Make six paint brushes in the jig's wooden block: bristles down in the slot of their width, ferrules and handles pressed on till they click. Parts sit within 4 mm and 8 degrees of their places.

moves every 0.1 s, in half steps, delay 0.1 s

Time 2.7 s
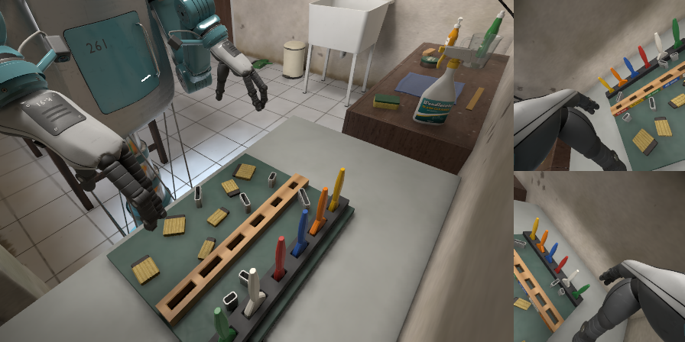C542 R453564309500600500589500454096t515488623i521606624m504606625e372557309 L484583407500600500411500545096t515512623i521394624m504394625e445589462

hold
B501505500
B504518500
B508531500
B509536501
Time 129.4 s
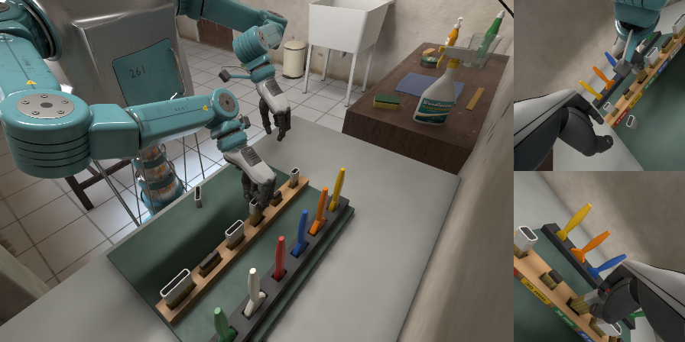C542 R494618352493598482575493434005t511533624i516560626m507545563e427553327 L506604402500600500435500576014t515474624i515432625m506457574e507564492

Rt501500499
hold
hold
Rt504500501i500496499m499498511
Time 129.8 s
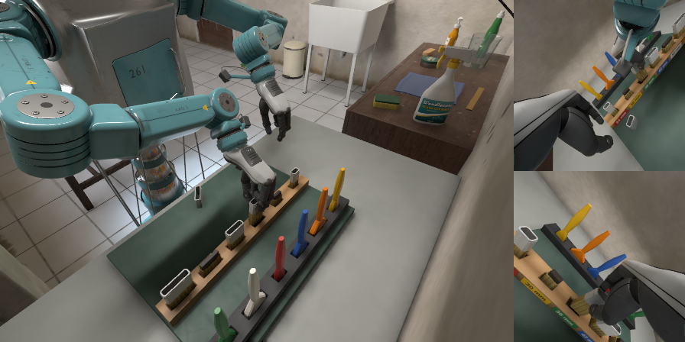C542 R494618352493598482575493434006t511532623i516561626m507545563e427553327 L506605402500600500435500576014t515474624i515432625m506457574e507564492

Rt504510498i502486495m500498509
Rt505520494i504477491m500499505
R501500502499502498500t504525490i505475489m500500497
R501498502499506496500t503523491i504479490m500500497
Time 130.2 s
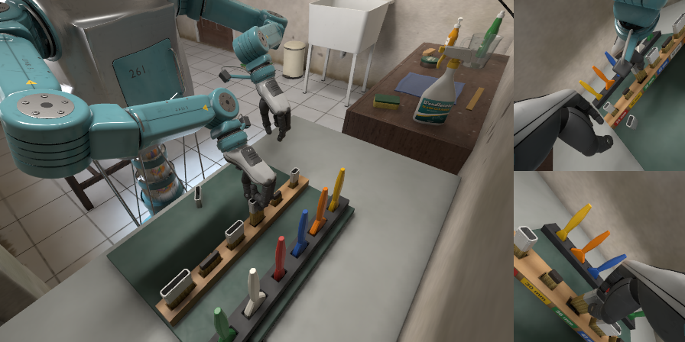C542 R494618352494598482575493434002t514533624i516557625m507543570e428553327 L506605402500600500435500576014t515474624i515432625m506457574e507564492

R503498500501508494500t502515495i503486494m500500497
R503498500501508494500t502511497i502490496m500500497
R501504502t501508498i500493498m500500497
R500510500t501505499i500495499m500500497
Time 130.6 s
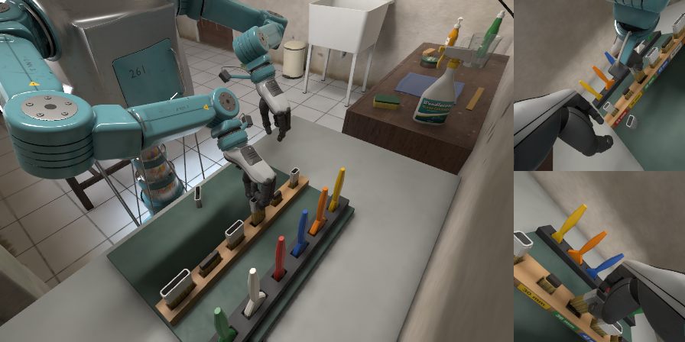C542 R495618352496598483571491430003t513533624i516558625m507543566e428554328 L506605402500600500435500576014t515474624i515432625m506457574e507564492

R500514500t501504499i500496499
R500516500t502499500i500499500m500501500
R498516501m500500503
Rm500500505
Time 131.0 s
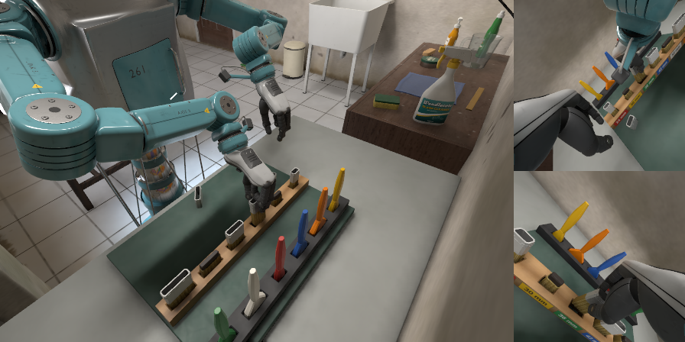C542 R495620352496598483571490430005t514531624i516559626m507544565e428555328 L506605402500600500435500576014t515474624i515432625m506457574e507564492

R500502500t500504499i500497499m500500505
Rt500507498i501495498m500500501
Rt499509498i501493498m500501498
R500498500498498501500t500509498i502492497m500500497
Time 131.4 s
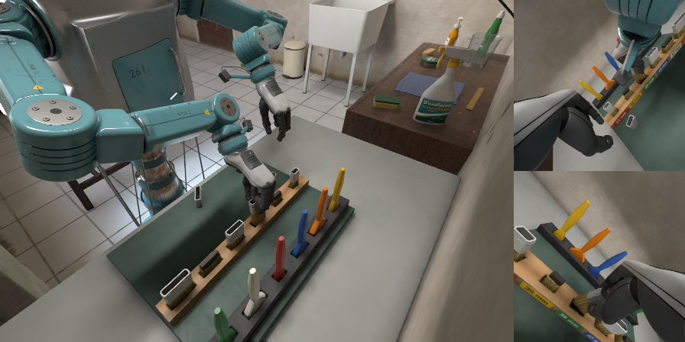C542 R495620352496598483571490430004t514532623i516558625m507544568e428555328 L506605402500600500435500576014t515474624i515432625m506457574e507564492

R501494502496494505500t501513496i502488495m500500497
R502490503493492507500t501511497i502489496m500500497
R501488502494492509500t501510497i501491497
R501490502496494505500t502512496i502489496m500501498
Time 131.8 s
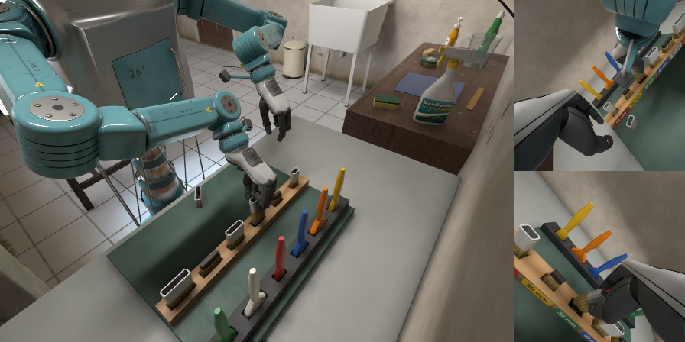C542 R495619352493597479575491434003t513533623i516558625m507544564e429554329 L506605402500600500435500576014t515474624i515432625m506457574e507564492

hold
Rt501510497i501490497
hold
Rt501509498
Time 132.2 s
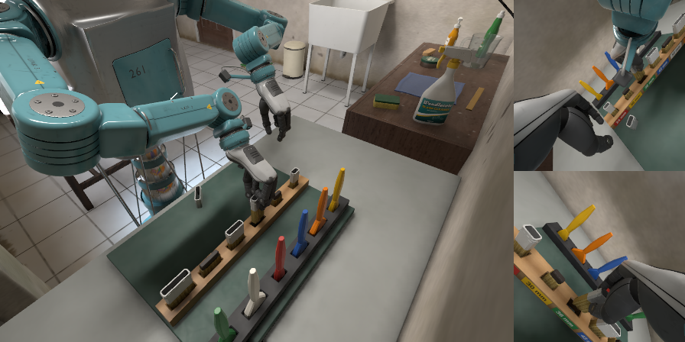C542 R495618353492597478576491435003t513534623i516558625m507545563e429553329 L506605402500600500435500576014t515474624i515432625m506457574e507564492

R500502500501504502500t501507498i501491497
R500504500503512500500t501505499i501494498
R499506498503516500500t501503499i501496499
R499506498502516499500t501502499i500497499m500500502
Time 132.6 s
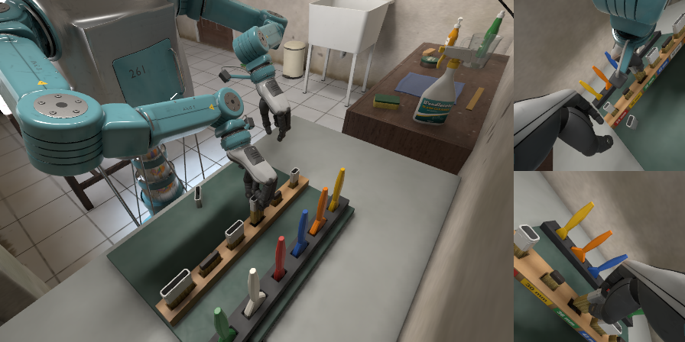C542 R495619352490598480571493430004t513533624i516558625m507545563e430554330 L506605402500600500435500576014t515474624i515432625m506457574e507564492

R498508501502510499500t501502500i500498500m500499503
R500510500m500499504
R500512500t501505499i501495498
R500514500t501503499i501496498
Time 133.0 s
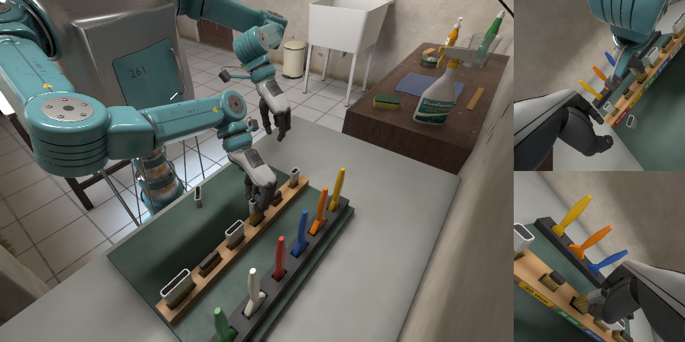C542 R494621352490598481568493427004t513532624i516558626m507544567e431556331 L506605402500600500435500576014t515474624i515432625m506457574e507564492

R500512500t501504499i501496499e504500502
Rm500500501
Rt501508498i501493498
Rm500500499
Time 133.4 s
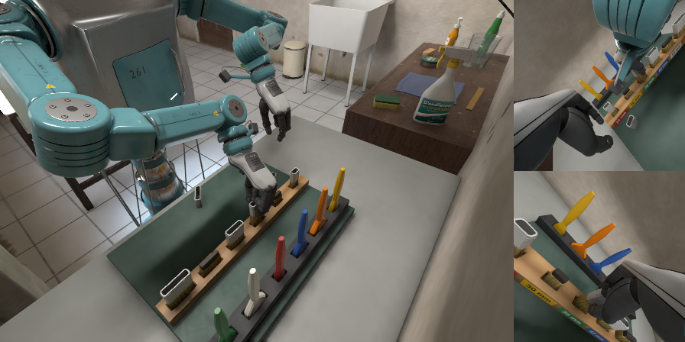C542 R494622353490598481568493427004t513532624i516558626m507544568e431556331 L506605402500600500435500576014t515474624i515432625m506457574e507564492

Rt501505499i500495499
R500508500t501503499i500497499
R500520500503498500500t501503500m500500501
R500522500t500501500i500498500m500500501
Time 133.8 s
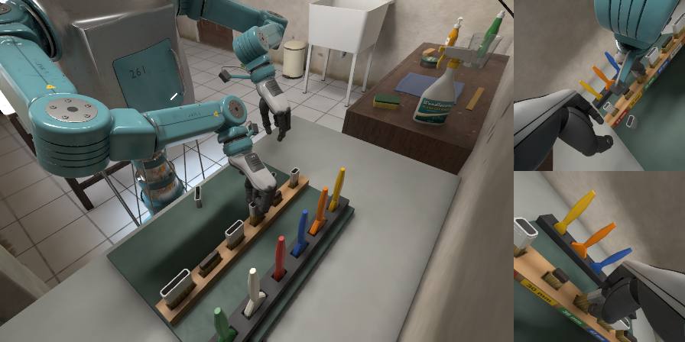C542 R494624353490598482568494427004t513532624i516558626m507544567e431557331 L506605402500600500435500576014t515474624i515432625m506457574e507564492

R502516499503498500500t500501500i501500500
R500508500t500499500i500501500
Ri500502499m500500499
Rt500498500i499502500
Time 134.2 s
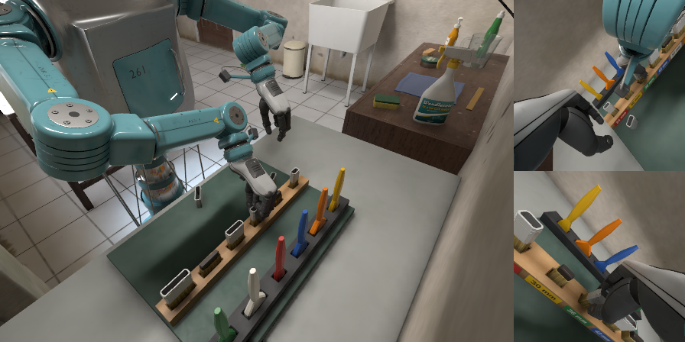C542 R494626352490598483569495428006t513531624i516560626m507544567e430558331 L506605402500600500435500576014t515474624i515432625m506457574e507564492

Rt500496500i499504500
Rt501495500i499507500m500500502
Rt502497500
hold
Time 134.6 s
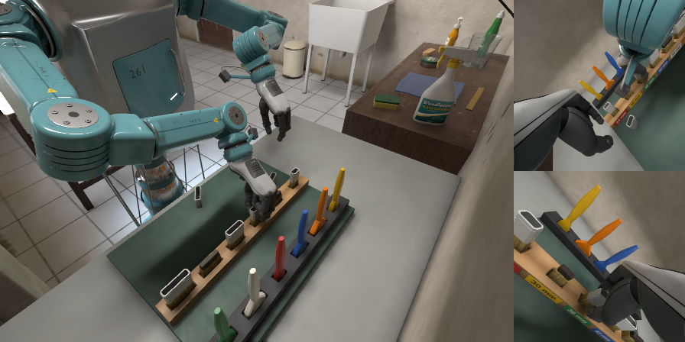C542 R494626352490598483569495428013t514527624i515566625m507544568e430558331 L506605402500600500435500576014t515474624i515432625m506457574e507564492

Rm499500502
Rm499500502
R500494503 L508500509
R499482506m500500503 L520500522
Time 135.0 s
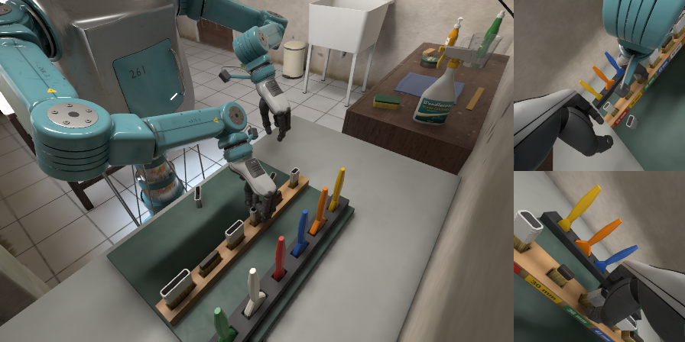C542 R494626353490598483569495428014t515526624i515567625m506544570e431558331 L507605402500600500435500576014t515474624i515432625m506457574e507564493

R502472506 L533500540
R502466503m500500502 L544500552
R502456506500498500500m500500502 L553500563e498480570
R503446515502494499500t500499500i500501500m500500502 L561500570
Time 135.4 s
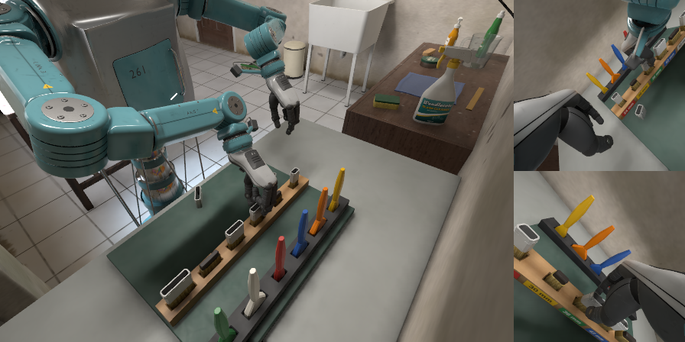C542 R495619354490598483569495428014t515526624i515568626m506544573e431555330 L515605413500600500435500576014t515474624i515432625m506457574e506561505

R511464541505486497500e509480503 L556498566
R518498571510476493500e516498516 L546500556
R522520587511470492500e519514523 L531500534
R523526589511470492500e520520525
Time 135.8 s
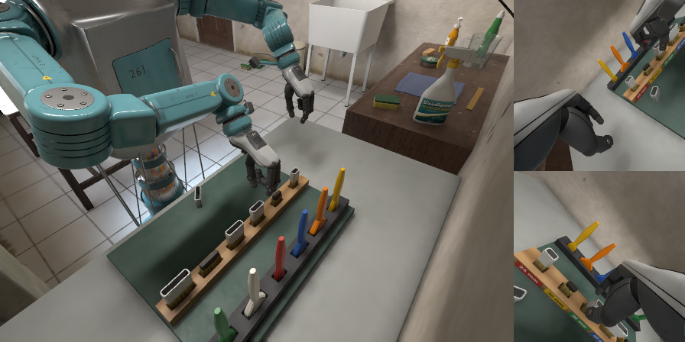C542 R498616367497599488579495439016t515526624i515569626m506544574e434554333 L525604424500600500436500576014t515474624i515432625m506457574e504558516

R523526586511470492500e519522528 L501500502
R522526584513472491500e517522527
R519526572511476492500
R513526554508482494500
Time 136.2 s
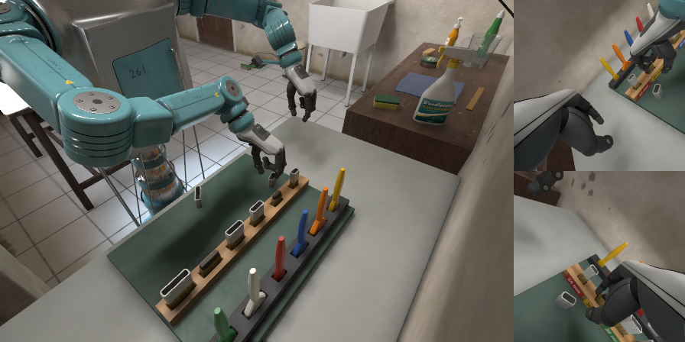C542 R503622385504600496590495456016t515525624i515569626m506544574e437558339 L525604425500600500435500576014t515474624i515432625m506457574e504558517

R508518529505490497500
R502508510
hold
R500500500
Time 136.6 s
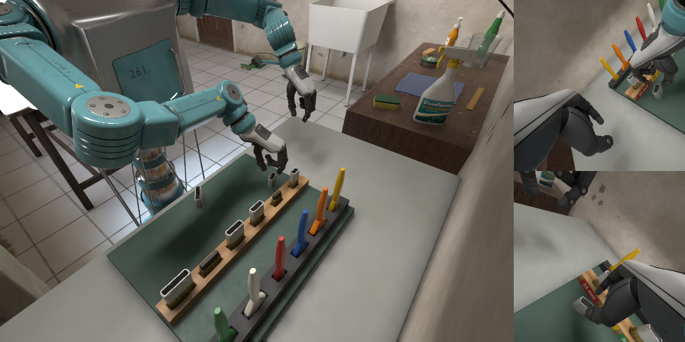C542 R504624389505600498591494460016t515525624i515569626m506544574e438560340 L525604425500600500435500576014t515474624i515432625m506457574e504558517

R500500500
R500512500
R501528502
R503536500497498500500
R503534500t500501500i500498500
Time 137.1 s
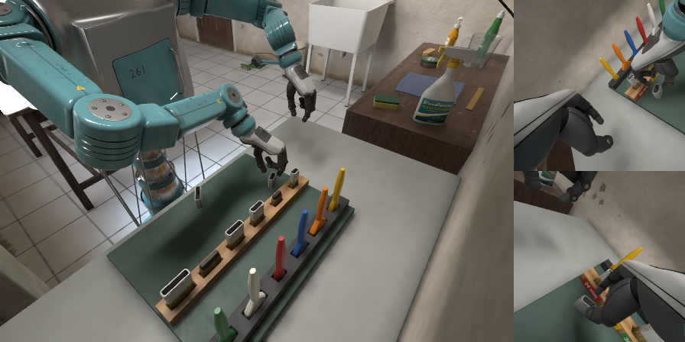C542 R504628389505600498591494460016t515525624i515569626m506544574e438563342 L525604425500600500435500576014t515474624i515432625m506457574e504558516

R501524502t500505500i500494500
R500514500
Rt500504500i500494500
R500502500t500504500i500494500
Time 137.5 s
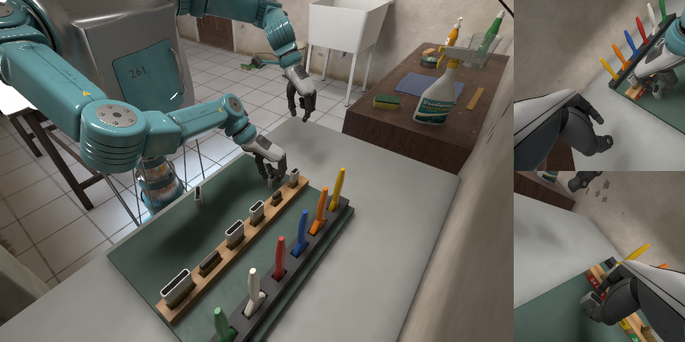C542 R504632389506600497592494461009t515530624i515564626m506544574e437565343 L525604425500600500435500576014t515474624i515432625m506457574e504558516

Ri501494500
Rt500504500i501494500
Rt500501500i500497499
Rt501507498i501492497m500500499
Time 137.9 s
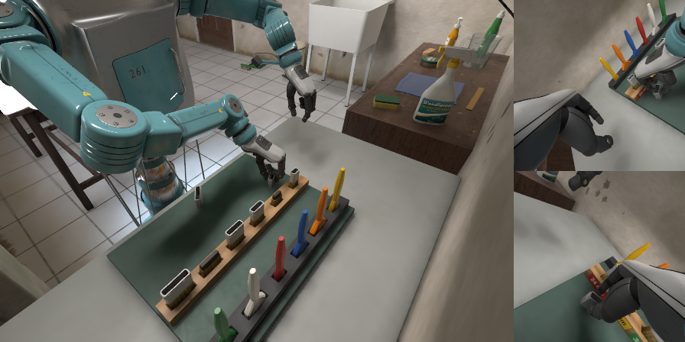C542 R504632389506600497592494461005t515532625i516559626m506544574e437565343 L525604425500600500435500576014t515474624i515432625m506457574e504558516

Rt501513496i502487495m500500497
R499490498t502516494i503485494
R500476497500502500500m500500497e503484493
R502458489500506500500t502516495i503484494m500500497e504472488
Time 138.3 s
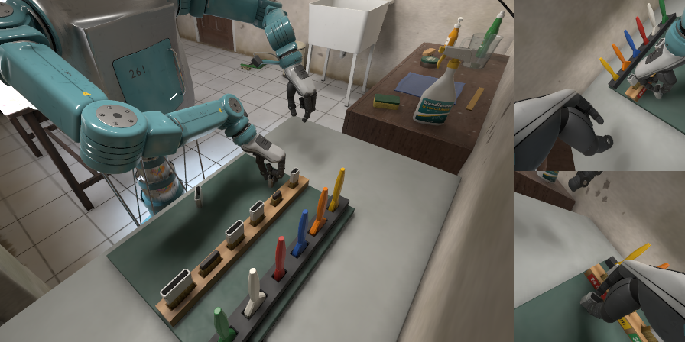C542 R504631389506600497592494461003t515533624i516557625m506544571e438564342 L525604425500600500435500576014t515474624i515432625m506457574e504558516

R503444476500510500500m500500497e499466481
R503440452501518502500m500500497e491466472
R503444427501528502500e484468467
R504456419503530500500m500500497e483474468
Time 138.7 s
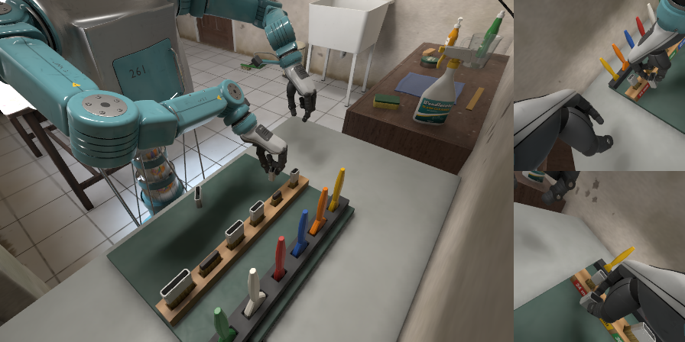C542 R505620381505600497587494451003t515533624i517557625m506544568e436557337 L525604425500600500435500576014t515474624i515432625m506457574e504558517

R505470426501528502500
R503490444501522502500
R502510464500514500500m500500497
R502516482500508500500
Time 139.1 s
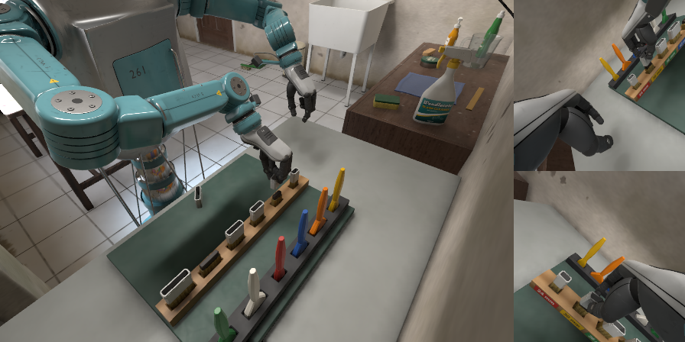C542 R506615367504600498577496436003t515533624i517557626m506544565e433555333 L525604425500600500435500576014t515474624i515432625m506457574e504558517

hold
hold
hold
R501502502497504500500
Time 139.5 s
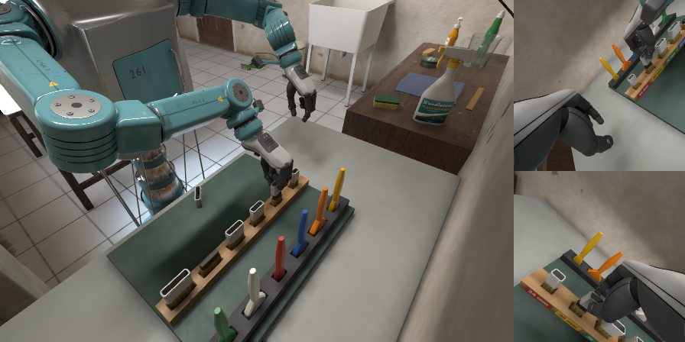C542 R506616366504600498575496434003t515533624i517557626m507544563e433556333 L525604425500600500435500576014t515474624i515432625m506457574e504558517

R501504502496508501500
R502504503496510501500
R502504503496510501500t503516495i501485494m500501500
R501506502
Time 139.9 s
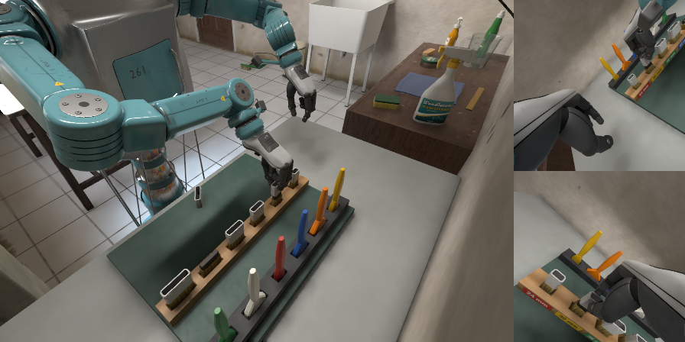C542 R506617366503600495571494430003t515533624i517557625m507544563e435557336 L525604425500600500435500576014t515474624i515432625m506457574e504558516

R500508500
R500510500
R500510500
hold
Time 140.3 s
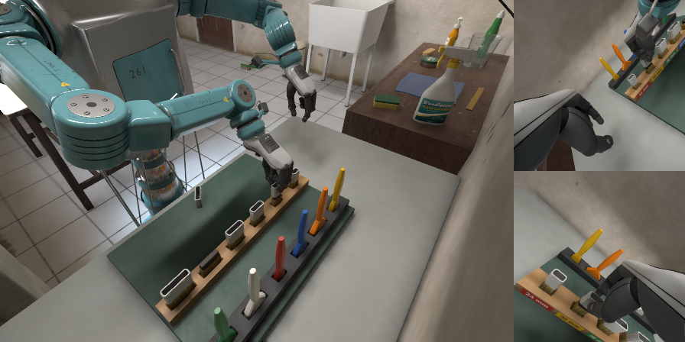C542 R506619366503600494570493429003t516533624i516557625m507545563e436558337 L525604425500600500435500576014t515474624i515432625m506457574e504558516

hold
R500502500
hold
hold
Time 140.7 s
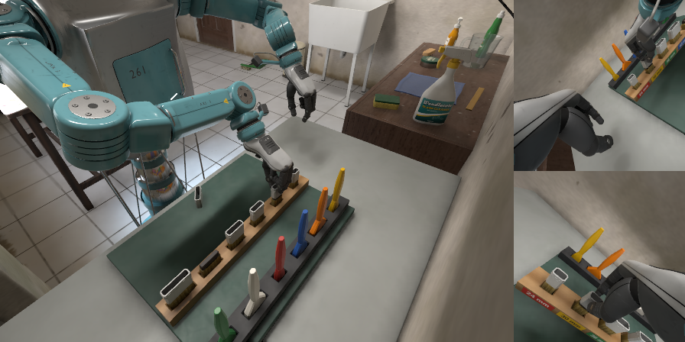C542 R506620366503600494570493429003t516533624i516557625m507545563e436558337 L525604425500600500435500576014t515474624i515432625m506457574e504558516

hold
R500508500t504527489i505474488m500500501
R500520500t506540478i509462476
R500530500t507543474i510458472
R498536501500502500500t507543475e501512509
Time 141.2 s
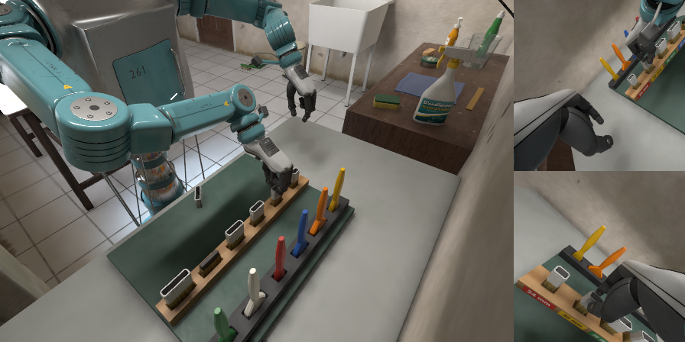C542 R506621366504600494570493429001t515535624i516557625m507545564e436559337 L525604425500600500435500576014t515474624i515432625m506457574e504558516

R497538500t506542476i510457471m500500499
R499532498
R498516497
R498496497t505532484i507464480
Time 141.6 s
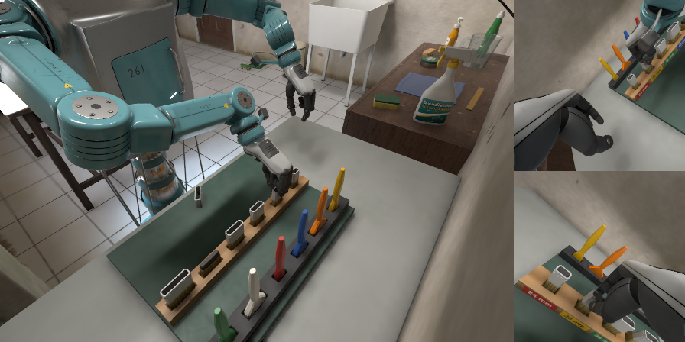C542 R507622367505600494569492428000t514537623i516559626m507545563e436559338 L525604425500600500435500576014t515474624i515432625m506457574e504558516

R499480498t501512496i502487495
R500470500t500500499i500501500
R500474500t500499500i499502500
R499490498
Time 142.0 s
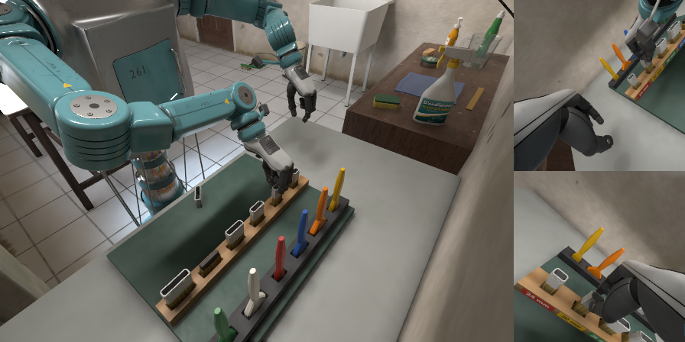C542 R506618366503600494569493428003t513535623i516561626m507545563e436557337 L525604425500600500435500576014t515474624i515432625m506457574e504558516

hold
hold
R500512503497498500500
R499522506494496499500t501498499i500502499
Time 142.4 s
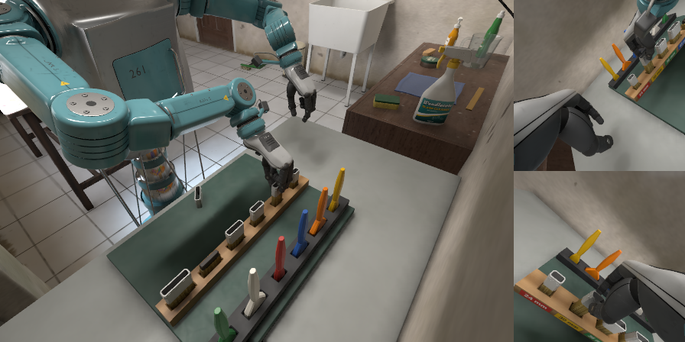C542 R506618366503600494569493428005t513533623i515562626m507545563e436557337 L525604425500600500435500576014t515474624i515432625m506457574e504558517

R499522506497496500500t501493500i500507499m500498503
R500514503497498500500t502491500i500508499m500499507
R500508500t501495501i500504500m500499505
Rm500500506
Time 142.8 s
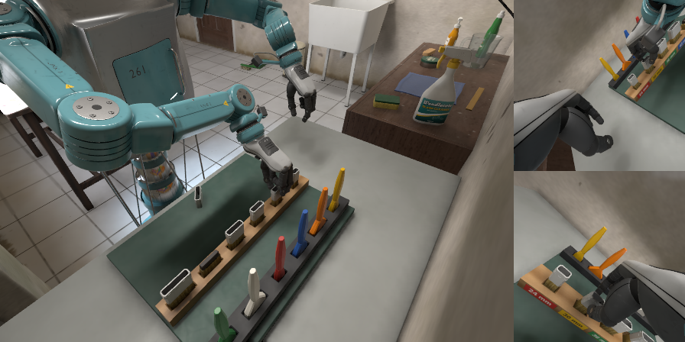C542 R506622367504600491571491430014t515527623i515568625m507543567e436559338 L525604425500600500435500576014t515474624i515432625m506457574e504558517

Rt500500501m500500505
Rm500500505
R500496500
R500484500e501486494
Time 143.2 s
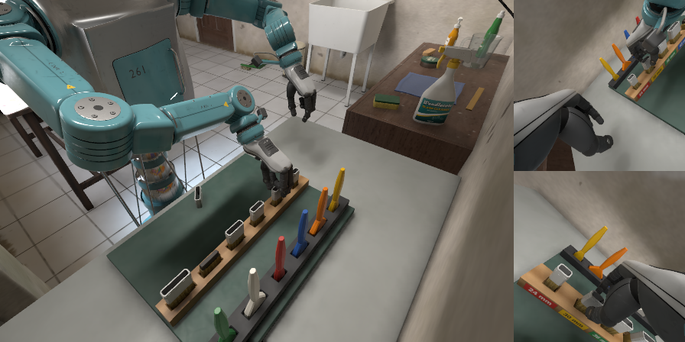C542 R506622367504599491571491430015t515526624i515568625m507543573e436559338 L525604425500600500435500576014t515474624i515432625m506457574e504558517

R497470500500498500500t500499500i500501500e500478490
R482462503500490500500e490476478
R465464505503482500500e473478465
R444482507503472500500e456488455
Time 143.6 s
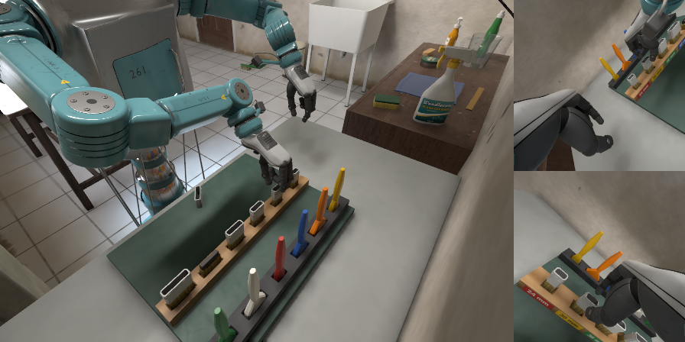C542 R504615367505599491574491434016t515525624i515569625m507543574e434554333 L525604425500600500435500576014t515474624i515432625m506457574e504558517

R428504509503466500500e446494450
R419516510501462502500
R419518510502460503500
R418520511502460503500
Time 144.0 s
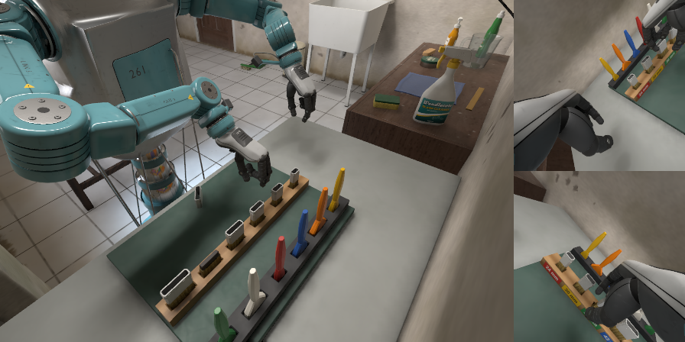C542 R488616369506600494589492455016t515525624i515569625m507543574e421554323 L525605425500600500435500576014t515474624i515432625m506457574e504558517

R418520511503460500500e429498461
R419520510503462500500e429494464
R420520512504462502500e428494470
R420520512504462502500
